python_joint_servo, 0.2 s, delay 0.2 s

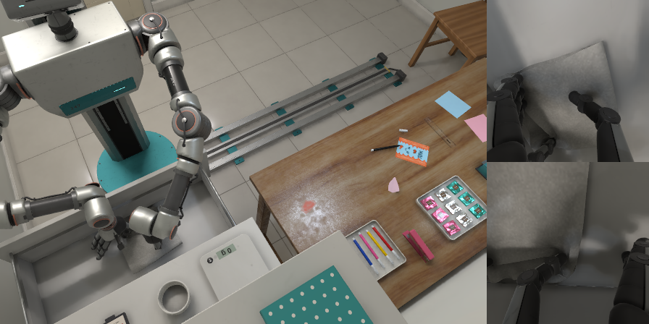R joints 76 36 -109 115 66 -71 168, 504 -161 619, 2 -1 -100, 12 -99 1, 82, tips 0 -10 144, 23 100 132, 0 89 139, -23 99 132. L joints 80 -3 -114 49 -79 70 30, 574 -40 618, -8 3 -100, 93 -35 -9, 69, tips 0 10 143, 23 -76 146, 0 -76 146, -23 -75 146. Torso joints 534. Base. Camera 1050 30 1857, -42 25 -87, 51 86 1
right.servo_j([1.333, 0.636, -1.897, 2.010, 1.158, -1.248, 2.928])
right.gripper.move(0.082)
right.move_thumb(0.000, -0.010, 0.144)
right.move_index(0.023, 0.100, 0.132)
right.move_middle(0.000, 0.089, 0.139)
right.move_ring(-0.023, 0.099, 0.132)
left.servo_j([1.403, -0.049, -1.988, 0.858, -1.378, 1.228, 0.531])
left.gripper.move(0.069)
left.move_thumb(0.000, 0.010, 0.143)
left.move_index(0.023, -0.076, 0.146)
left.move_middle(0.000, -0.076, 0.146)
left.move_ring(-0.023, -0.075, 0.146)
torso.move(0.534)
base.move(0.000, 0.000, 0.000)

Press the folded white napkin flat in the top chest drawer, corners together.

right.servo_j([1.330, 0.633, -1.899, 2.004, 1.159, -1.247, 2.925])
right.gripper.move(0.083)
right.move_thumb(0.000, -0.011, 0.145)
right.move_index(0.023, 0.102, 0.129)
left.servo_j([1.420, -0.011, -2.004, 0.963, -1.435, 1.144, 0.612])
left.gripper.move(0.071)
left.move_thumb(0.000, 0.013, 0.145)
